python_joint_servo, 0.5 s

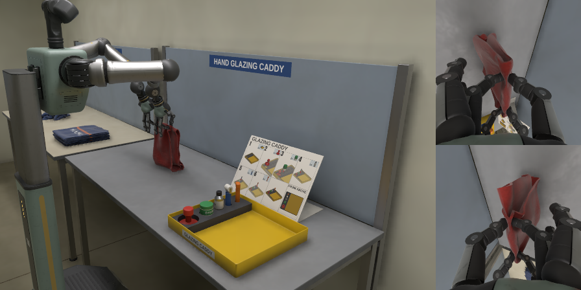R joints 92 28 -102 108 -68 -27 -12, 585 -65 265, 46 10 -88, -89 4 -46, 3, tips 0 -8 144, 23 77 145, 0 12 145, -23 78 145. L joints 106 20 -120 109 -54 -20 -5, 582 51 263, 46 -10 -88, 89 2 46, 2, tips 0 7 143, 23 -78 145, 0 -13 146, -23 -87 141. Torso joints 900. Base. Camera -455 -1751 772, 61 74 -30, 77 -63 1
right.servo_j([1.610, 0.485, -1.773, 1.881, -1.179, -0.477, -0.217])
right.gripper.move(0.003)
right.move_thumb(0.000, -0.008, 0.144)
right.move_index(0.023, 0.077, 0.145)
right.move_middle(0.000, 0.012, 0.145)
right.move_ring(-0.023, 0.078, 0.145)
left.servo_j([1.849, 0.354, -2.091, 1.897, -0.948, -0.353, -0.095])
left.gripper.move(0.002)
left.move_thumb(0.000, 0.007, 0.143)
left.move_index(0.023, -0.078, 0.145)
left.move_middle(0.000, -0.013, 0.146)
left.move_ring(-0.023, -0.087, 0.141)
torso.move(0.900)
base.move(0.000, 0.000, 0.000)

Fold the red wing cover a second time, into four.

right.servo_j([1.496, 0.479, -1.841, 1.956, -1.154, -0.521, -0.148])
right.gripper.move(0.000)
right.move_thumb(0.000, 0.015, 0.130)
right.move_middle(0.000, -0.023, 0.123)
left.servo_j([1.719, 0.345, -2.126, 1.968, -0.935, -0.404, -0.040])
left.gripper.move(0.000)
left.move_thumb(0.000, -0.015, 0.130)
left.move_middle(0.000, 0.024, 0.122)
left.move_ring(-0.023, -0.090, 0.140)
